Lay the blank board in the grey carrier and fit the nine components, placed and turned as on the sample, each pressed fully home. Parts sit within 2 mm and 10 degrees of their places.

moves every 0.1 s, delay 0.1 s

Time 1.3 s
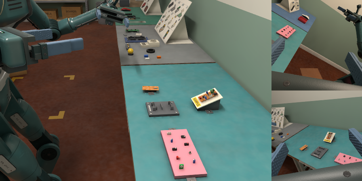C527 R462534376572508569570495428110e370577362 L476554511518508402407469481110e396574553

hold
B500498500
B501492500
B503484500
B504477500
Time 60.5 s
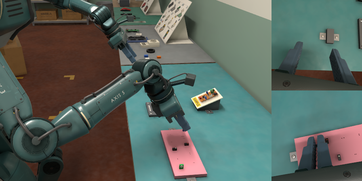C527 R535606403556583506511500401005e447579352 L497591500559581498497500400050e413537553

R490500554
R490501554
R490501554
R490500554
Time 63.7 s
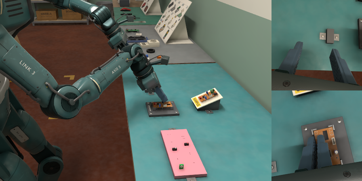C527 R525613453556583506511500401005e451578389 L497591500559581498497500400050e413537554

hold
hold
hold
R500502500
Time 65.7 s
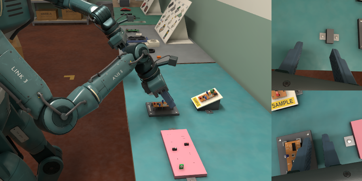C527 R530606429556583506511500401020e450580370 L497590500559581498497500400050e413537553

R510502451e495499466
R509502454e494498469
R508504459
R507505466
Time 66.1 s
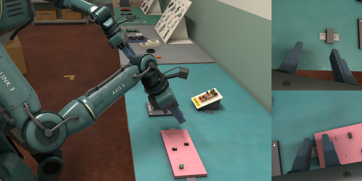C527 R534608408556583506511500401020e448579356 L497591500559581498497500400050e413537554

R506507473
R504508479
R503507483
R502504491
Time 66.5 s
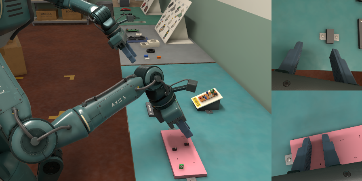C527 R537611397556583506511500401020e446578350 L497590500559581498497500400050e413537554

R501501497
hold
hold
R500506501
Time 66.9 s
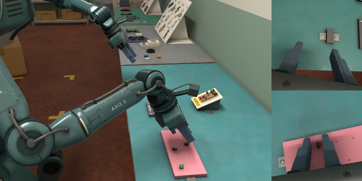C527 R537611395556583506511500401020e446578349 L497591500559581498497500400050e413537554

R499512502
R499512501
R500509500
R500506500
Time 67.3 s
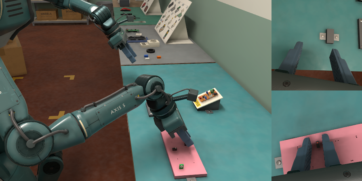C527 R537616396556583506511500401020e445579350 L497591500559581498497500400050e413537553

Re498502503
R500501500
hold
hold
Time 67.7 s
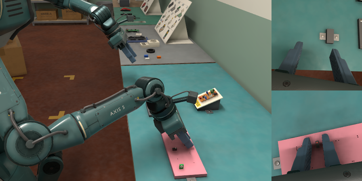C527 R537617396556583506511500401020e445579351 L497591500559581498497500400050e413537553

R500500500500500500480
hold
hold
hold
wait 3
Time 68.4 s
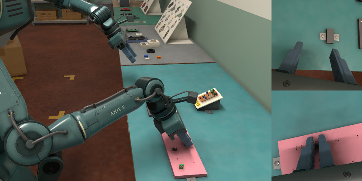C527 R537617396556583506511500401005e445579351 L497591500559581498497500400050e413537553

hold
hold
hold
R500492500
R500483502
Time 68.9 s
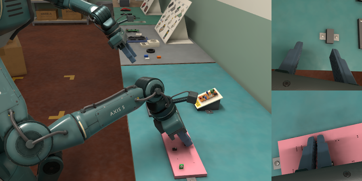C527 R537615396556583506511500401005e445579350 L497591500559581498497500400050e413537553

R499478512
R497478524
R495486539
R495496549e509504535
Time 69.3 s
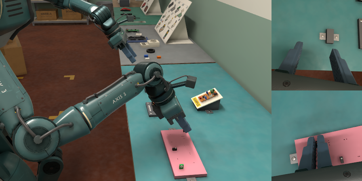C527 R536607403556583506511500401005e448578353 L497590500559581498497500400050e413537553

R494500554e507504540
R494500554e507502540
R494500553e507499539
R493501552e506496538
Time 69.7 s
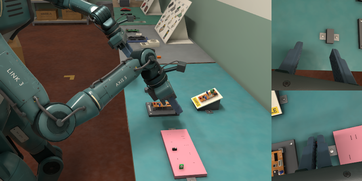C527 R533607427556583506510500401005e451580369 L497591500559581498497500400050e413537553

R494502547e504495534
R496504537e502496528
R498510522
R499514509
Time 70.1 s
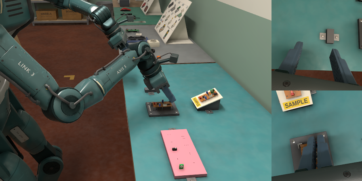C527 R531609446556583506510500401005e453578386 L497591500559581498497500400050e413537553

R499510501
hold
hold
R500500500
hold
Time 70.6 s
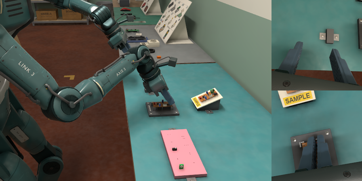C527 R531612446556583506511500401005e452578386 L497591500559581498497500400050e413537553

R500501500
R500503500
R500504500
R500505499
hold
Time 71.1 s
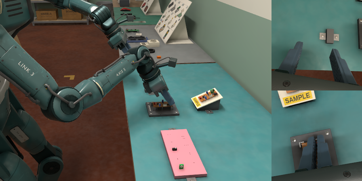C527 R531613446556583506511500401005e452578386 L497590500559581498497500400050e413537553

hold
R500502500
R500501500
R500501501
hold
R500502501
R500503501
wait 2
R500502500
R500501500
R500501501
hold
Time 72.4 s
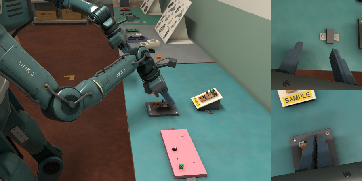C527 R531613446556583506511500401005e452578386 L497591500559581498497500400050e413537553

R500502501
hold
R500501500
hold
hold
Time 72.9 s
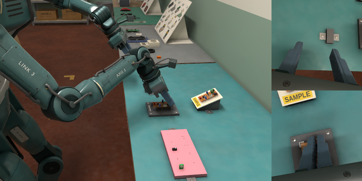C527 R531613446556583506511500401005e452578386 L497590500559581498497500400050e413537553

R500504500
R500507500
R500510500
R500512500
hold
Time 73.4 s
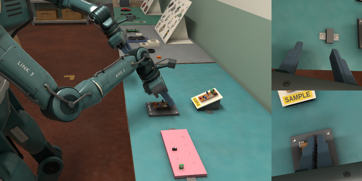C527 R531614446557582506511500401005e452578386 L497590500559581498497500400050e413537553

hold
R500507500
R500503500
R500500500
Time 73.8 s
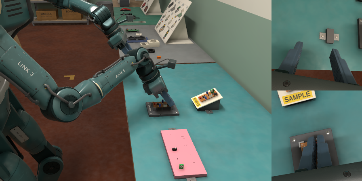C527 R531614446557582506511500401005e452578386 L497591500559581498497500400050e413537553

R500498500
R500497500
hold
hold
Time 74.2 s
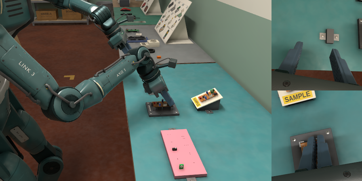C527 R531613446556583506511500401005e453578386 L497590500559581498497500400050e413537554

hold
R500502500
R500504500500500500510
R500504500500500500505
hold
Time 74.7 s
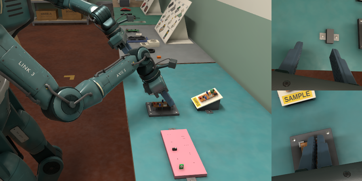C527 R531614446556583506511500401011e452578386 L497590500559581498497500400050e413537553

hold
R499499500
R499493500
R500486498500500500511
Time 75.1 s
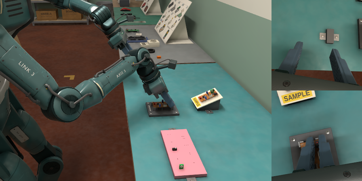C527 R530614446556583506511500401009e452578386 L497591500559581498497500400050e413537553

R500482490
R499483479
R498491466
R498498456e490508467
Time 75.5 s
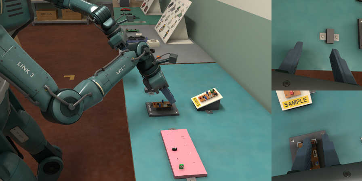C527 R530607442556583506511500401020e453578382 L497591500559581498497500400050e413537553

R497502451e487507464
R497502450e488504462
R497501450e488502461
R497502451500500501500e487500463
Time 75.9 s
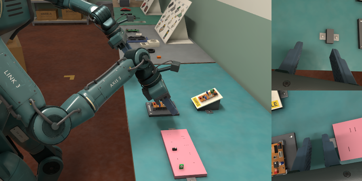C527 R529607418556583506511500401020e447581361 L497591500559581498497500400050e413537553

R498503454e487498466
R498503459e487496469
R498505466e488496475
R499507472e490497480
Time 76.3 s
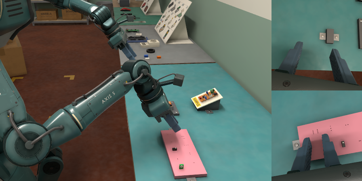C527 R528608399555583506511500401020e441580348 L497590500559581498497500400050e413537553

R499508478e492498485
R499507484e493498489
R500504491e496499494
hold
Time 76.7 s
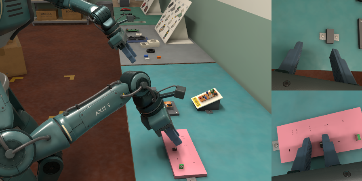C527 R528611390555583506511500401020e438579343 L497590500559581498497500400050e413537553

R500500500
hold
hold
hold
R500506501
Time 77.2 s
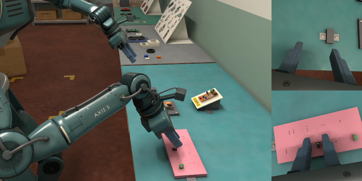C527 R528611390555583506511500401020e438579343 L497590500559581498497500400050e413537553

R500512501
R499512501
R500509500
R500506500
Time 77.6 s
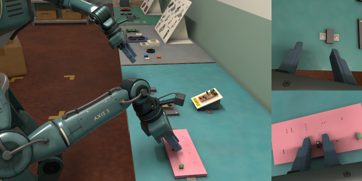C527 R528616390555583506511500401020e437580343 L497590500559581498497500400050e413537553

R500503500
hold
hold
R500500500500499500480
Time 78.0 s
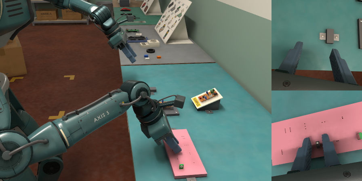C527 R528616390555583506511500401020e437580343 L497591500559581498497500400050e413537553

hold
hold
hold
hold
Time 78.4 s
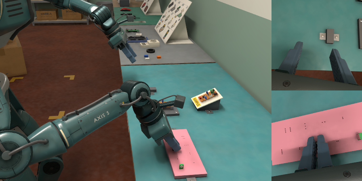C527 R528616390555583507512500401005e437580343 L497591500559581498497500400050e413537553

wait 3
R500492500
R500483502
R500478512
R501478525e513502519
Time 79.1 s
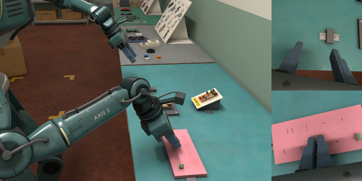C527 R528613391555583507512500401005e438579342 L497591500559581498497500400050e413537553

R502487540e515506531
R503496549e516506538
R503500553e516504541
R502500555e515501542
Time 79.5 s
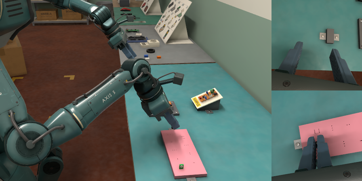C527 R528607407555583506511500401005e444581354 L497591500559581498497500400050e413537553

R502500555e514498543
R502500554e513496543
R502500554500500500500e511494543
R502500553
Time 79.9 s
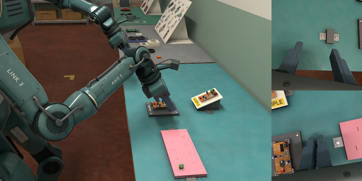C527 R529607434555583506511500401005e452579378 L497591500559581498497500400050e413537553

R502501547
R502504537
R501510522
R500514509
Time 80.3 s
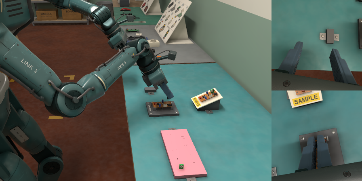C527 R530608451555583506511500401005e454576390 L497591500559581498497500400050e413537553

R500510502
hold
hold
R500502499
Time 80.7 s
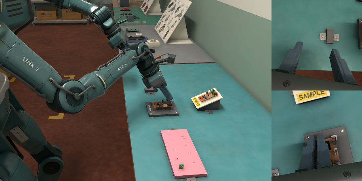C527 R530612454555583506511500401005e454576391 L497590500559581498497500400050e413537553

R500503499
R500504500
R500503500
R499502500
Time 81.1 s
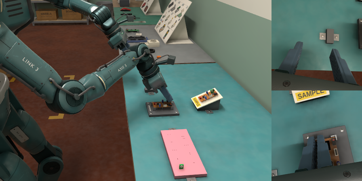C527 R530613454555583506511500401005e454576391 L497591500559581498497500400050e413537553

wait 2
R500501500
R500502500
R500504500
R500507500
R499510500
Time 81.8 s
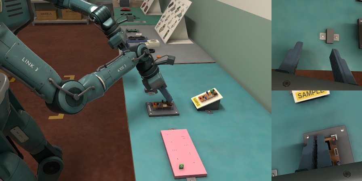C527 R530613454556583507512500401005e454576391 L497590500559581498497500400050e413537553

R499512499
R499512499
hold
R499507500
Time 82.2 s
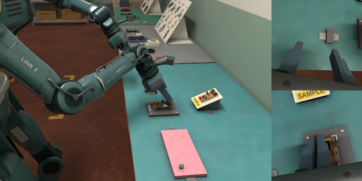C527 R530613454557582507512500401005e453576391 L497590500559581498497500400050e413537553

R499503500
R499500500
R499498500
hold
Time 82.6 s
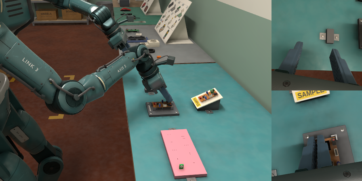C527 R530613454555583506512500401005e454576391 L497591500559581498497500400050e413537553

hold
hold
R499501500
R499503500500500500510
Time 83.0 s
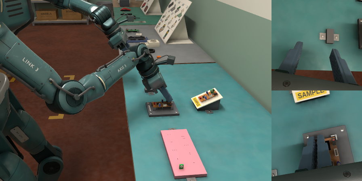C527 R530613454555583506512500401005e454576391 L497590500559581498497500400050e413537553

R500502500500500500505
hold
R500500500
R500499500
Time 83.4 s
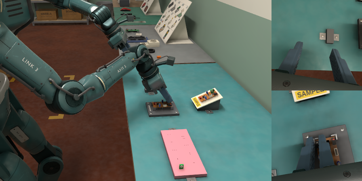C527 R530614454555583506512500401009e454576391 L497590500559581498497500400050e413537553

R500492500
R500485498500500500511
R500482488
R500484475e498505483
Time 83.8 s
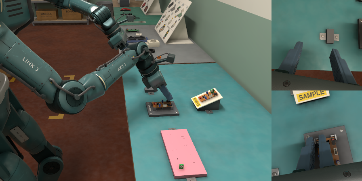C527 R530609453555583507512500401015e454576389 L497591500559581498497500400050e413537554

R500491461e494509472
R500498452e492510463
R500501448e491508460
R499501448e490506459
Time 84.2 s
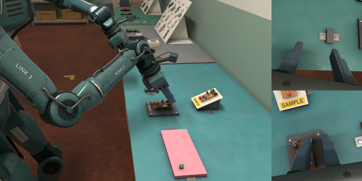C527 R530606438555583506511500401020e452579379 L497591500559581498497500400050e413537553

R499501448e489503460
R500501448e488501461
R500501448e488498461
R500501447e487496462
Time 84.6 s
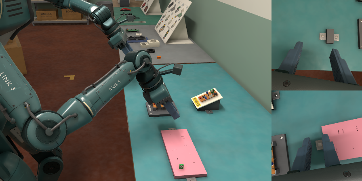C527 R530606412555583507512500401020e446581356 L497590500559581498497500400050e413537554

R500501448e486494463
R500501450e486493465
R500502457
R500503464
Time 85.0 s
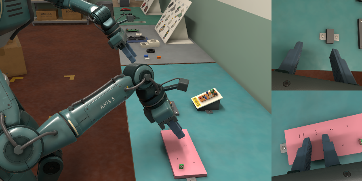C527 R530607389555583506511500401020e440578341 L497591500559581498497500400050e413537554

R500506469
R500507472
R500507476500501500500
R500505482e492498493
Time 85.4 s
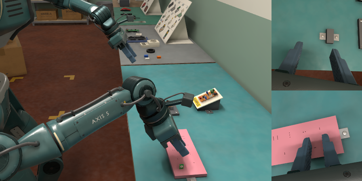C527 R530609377555583506511500401020e437575334 L497590500559581498497500400050e413537554

R499504490
R500501497
hold
hold
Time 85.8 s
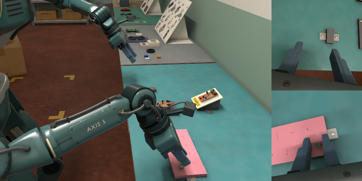C527 R530610372555583506511500401020e435574332 L497591500559581498497500400050e413537553

R500505501
R500509501
R499510501
R500508501
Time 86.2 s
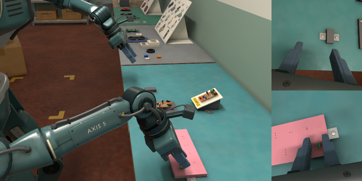C527 R530613372555583506511500401020e434575333 L497591500559581498497500400050e413537553

R500505500
R500503500
hold
hold
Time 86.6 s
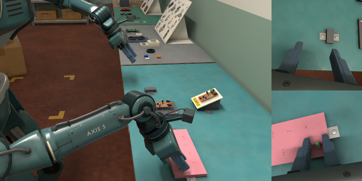C527 R530615372555583506511500401020e434575333 L497591500559581498497500400050e413537553

R500500500500500500480
hold
hold
hold
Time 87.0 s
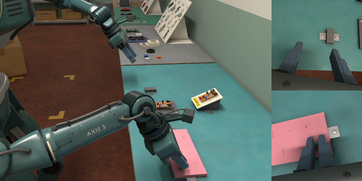C527 R530615372555583506511500401004e434575333 L497591500559581498497500400050e413537553

hold
hold
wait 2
R500492500
R500484501
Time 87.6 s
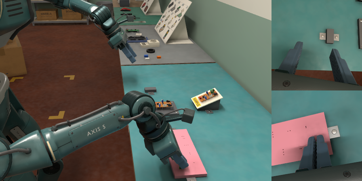C527 R530614372555583506511500401003e434575333 L497591500559581498497500400050e413537553

R500479509
R500478520
R500485534e513508520
R500495544e514512530
